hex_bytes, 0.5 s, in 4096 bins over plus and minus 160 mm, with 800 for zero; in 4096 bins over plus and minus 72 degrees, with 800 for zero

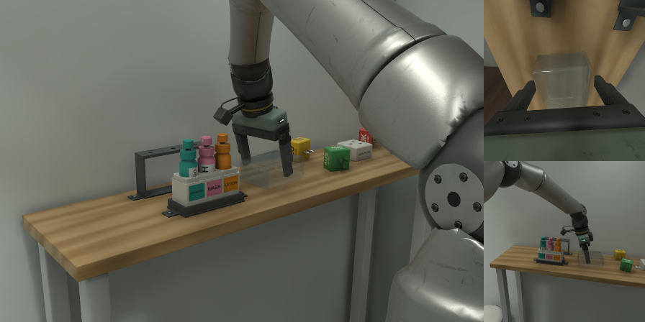R 53 304 1028, 18 96 20, -74 0 67, 100. Camera 343, 0 28 96, 100 -1 0

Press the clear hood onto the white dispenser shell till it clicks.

7F880482980580080E53A
